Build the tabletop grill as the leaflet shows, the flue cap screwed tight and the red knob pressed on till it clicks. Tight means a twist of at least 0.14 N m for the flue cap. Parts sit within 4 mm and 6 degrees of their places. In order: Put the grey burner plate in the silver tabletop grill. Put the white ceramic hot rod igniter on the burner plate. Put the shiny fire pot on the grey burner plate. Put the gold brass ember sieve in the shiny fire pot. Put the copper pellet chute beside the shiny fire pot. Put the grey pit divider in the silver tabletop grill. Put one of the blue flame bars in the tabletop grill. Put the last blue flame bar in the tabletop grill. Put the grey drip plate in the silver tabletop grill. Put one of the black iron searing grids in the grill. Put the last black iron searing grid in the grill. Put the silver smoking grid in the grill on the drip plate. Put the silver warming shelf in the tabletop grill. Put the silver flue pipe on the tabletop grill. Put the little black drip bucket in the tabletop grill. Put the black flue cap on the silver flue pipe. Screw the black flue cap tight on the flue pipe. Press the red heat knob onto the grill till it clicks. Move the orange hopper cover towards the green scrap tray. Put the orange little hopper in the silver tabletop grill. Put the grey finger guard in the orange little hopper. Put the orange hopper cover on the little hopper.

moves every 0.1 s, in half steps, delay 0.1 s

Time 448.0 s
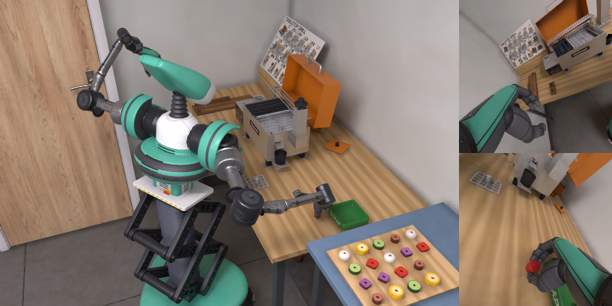C536 R584815570500600501518499598019t515531624i524565625m506564625r490540559l479539554e512746506 L411723712500600500418500443035t515478624i524428626m506428625r490459566l478461560e342740680

R500422500
R497400499
R497390499t503527489i497486495m500486494r499501499l500501499e492486497
R498388501t504531487i497484495m500485493e500488500
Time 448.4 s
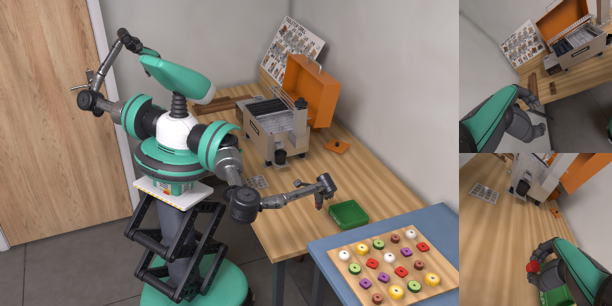C536 R584801570500600501518499598019t515531624i524565625m506564625r491541557l479540552e510743505 L411723712500600500418500443035t515478624i524428626m506428625r490459566l478461560e342740680

R500388500t504534484i497482494m500483492r499501499l500501499e504486500
R500390500t504535483m499482491r500502499e510484502
R497394504i498481493e515484503
R492404511e518486504
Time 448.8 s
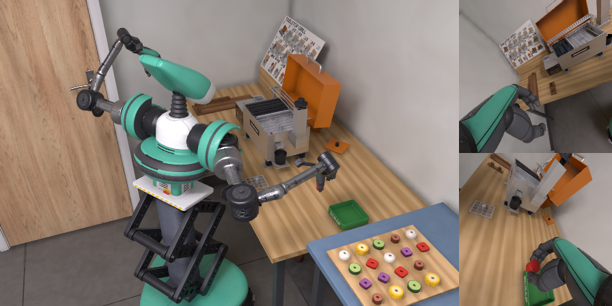C536 R584778570500600501518499598018t515532624i524565625m507564625r490542556l478541551e510740505 L411722712500600500418500443035t515478624i524428626m506428625r490459566l478461560e342739679

R484418526
R476434540
R466454556
R458470570
